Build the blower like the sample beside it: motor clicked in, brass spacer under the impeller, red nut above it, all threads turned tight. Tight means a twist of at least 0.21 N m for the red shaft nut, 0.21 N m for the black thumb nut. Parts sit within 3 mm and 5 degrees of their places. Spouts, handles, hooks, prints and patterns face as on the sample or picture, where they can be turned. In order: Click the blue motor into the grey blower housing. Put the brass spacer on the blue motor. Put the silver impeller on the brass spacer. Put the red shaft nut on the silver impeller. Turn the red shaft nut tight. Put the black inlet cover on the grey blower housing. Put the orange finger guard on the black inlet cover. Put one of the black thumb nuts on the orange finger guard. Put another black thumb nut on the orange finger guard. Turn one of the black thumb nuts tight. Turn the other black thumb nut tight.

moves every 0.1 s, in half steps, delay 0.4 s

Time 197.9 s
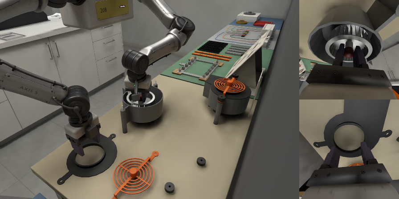C533 R445623364500600500555500584060e383525351 L488610418505598520403500524027e534555474

L498506502500540502500
L500506502500540502500
L500506502500540500500
L500506502500540500500
L500506502500536502511
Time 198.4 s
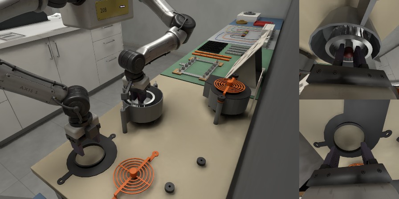C533 R445623364500600500555500584060e383525351 L487610418512598517417500556027e534551471

L500506502500522500500
hold
hold
L500500500500502502500
hold
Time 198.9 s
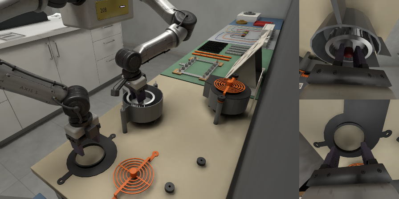C533 R445623364500600500555500584060e383525351 L487610419517598512441500581027e535548470

hold
hold
L502500502497492505500
L504502503492484511500
L507504505487480514500
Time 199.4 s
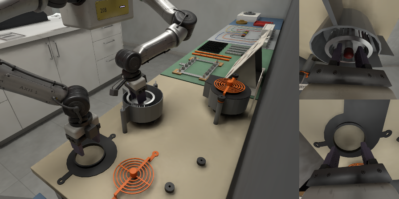C533 R445623364500600500555500584060e383525351 L487611419517598512443500582038e535548470

L507502504485480515500
L505502503487480516500
L504502503489484514500
L502502502493490507500
L500500500498496502500
